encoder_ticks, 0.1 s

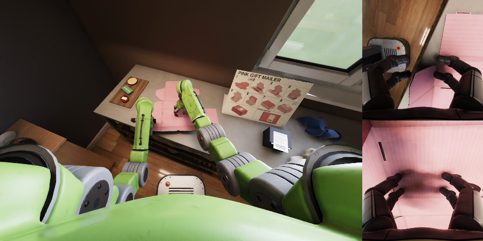R joints -20 23 31 41 142 116 69, 575 -16 16, 1 1 -100, -3 100 1, 80, tips 18 -49 146, 18 47 146, -18 46 146, -18 -50 145. L joints -3 -7 27 90 56 -152 -115, 436 210 20, -5 12 -99, 100 3 -4, 46, tips 18 31 131, 18 -31 131, -18 -31 131, -18 31 131. Torso joints 716. Base. Head 0 60. Camera 91 0 746, 50 0 -86, 0 -100 0
1822,2308,2395,2519,3659,3367,2838,80,18,-49,146,18,47,146,-18,46,146,-18,-50,145,2019,1973,2359,3078,2686,322,738,46,18,31,131,18,-31,131,-18,-31,131,-18,31,131,716,0,0,2048,2049,2732

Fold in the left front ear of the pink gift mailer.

1824,2323,2362,2504,3679,3330,2854,80,18,-47,146,18,49,148,-18,49,147,-18,-46,147,2030,2044,2299,3058,2627,412,663,46,18,32,131,18,-31,131,-18,-31,131,-18,31,131,715,0,0,2048,2050,2732
